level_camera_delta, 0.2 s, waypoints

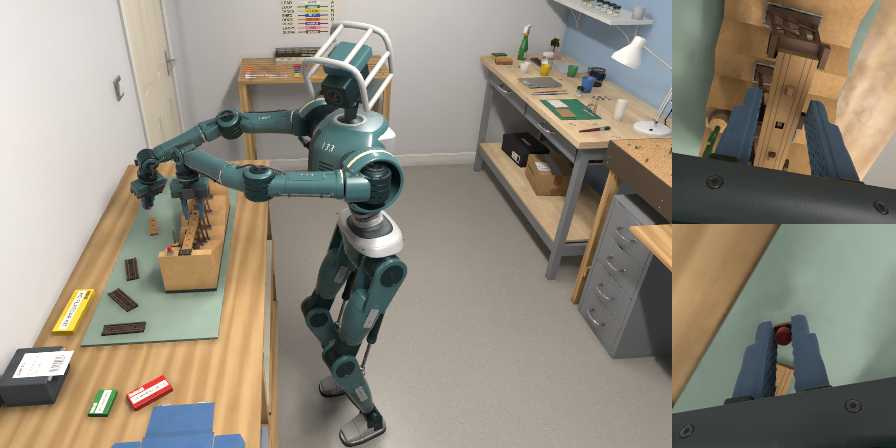R -681 993 1681, -24 95 21, 63 -1 78, 13. L -447 894 1449, 1 100 -5, 100 -1 8, 34. Base. Camera 1047, 0 54 84, 100 0 0

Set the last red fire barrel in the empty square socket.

R506457502500504500495 L500494500 B500500500
